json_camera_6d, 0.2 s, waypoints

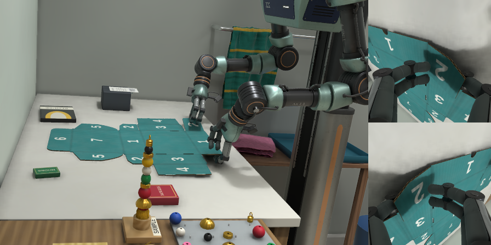R 34 6 1645, -19 93 -31, 22 -27 -94, 23, tips 0 -35 132, 12 5 131, -12 6 131. L 89 84 1386, -40 64 66, 11 75 -65, 24, tips 0 34 132, 12 -7 130, -12 -7 130. Base. Camera 1270, 11 -96 -27
{"right": {"position": [0.034, 0.006, 1.645], "rotation": [0.956, 0.246, 0.158, 0.224, -0.268, -0.937], "gripper": 0.023, "thumb": [0.000, -0.035, 0.132], "index": [0.012, 0.005, 0.131], "middle": [-0.012, 0.006, 0.131]}, "left": {"position": [0.089, 0.084, 1.386], "rotation": [0.910, 0.186, 0.369, 0.113, 0.748, -0.654], "gripper": 0.024, "thumb": [0.000, 0.034, 0.132], "index": [0.012, -0.007, 0.130], "middle": [-0.012, -0.007, 0.130]}, "base": [0.000, 0.000, 0.000]}

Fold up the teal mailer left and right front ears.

{"right": {"position": [0.034, 0.006, 1.644], "rotation": [0.957, 0.239, 0.161, 0.223, -0.259, -0.940], "gripper": 0.008, "thumb": [0.000, -0.022, 0.127], "index": [0.012, 0.000, 0.127], "middle": [-0.012, 0.000, 0.127]}, "left": {"position": [0.090, 0.084, 1.386], "rotation": [0.910, 0.186, 0.370, 0.112, 0.748, -0.654], "gripper": 0.019, "thumb": [0.000, 0.031, 0.130], "index": [0.012, -0.005, 0.130], "middle": [-0.012, -0.005, 0.130]}, "base": [0.000, 0.000, 0.000]}
